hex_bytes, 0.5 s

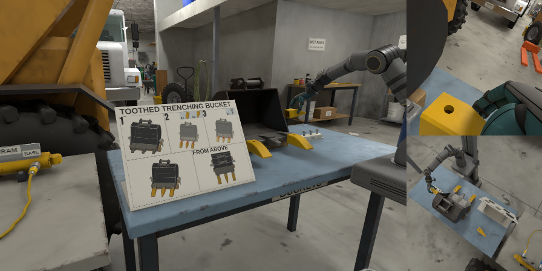R 491 221 1259, -30 93 -21, -39 8 92, 36, tips 12 14 105, 17 64 105, 3 63 106. Base. Camera 378, 0 27 96, 100 0 0

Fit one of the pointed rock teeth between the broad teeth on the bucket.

A773F054B780760B6FBBB800800800800800800800800800800800800
